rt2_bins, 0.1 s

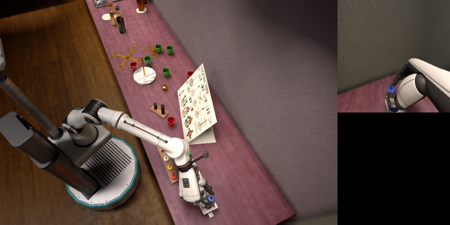R 213 -849 183, 30 -58 -76, -88 -47 0, 11, tips 24 43 177, 22 86 178, 9 64 89, -14 61 79, -31 59 72. Base. Camera -50 -840 1235, 40 35 -85, 65 -76 -1

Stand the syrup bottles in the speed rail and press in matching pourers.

0 128 128 132 128 128 128 255 128 128 128 128 128 128 128 128 128 128 128 128 128 128 128 128 128 128
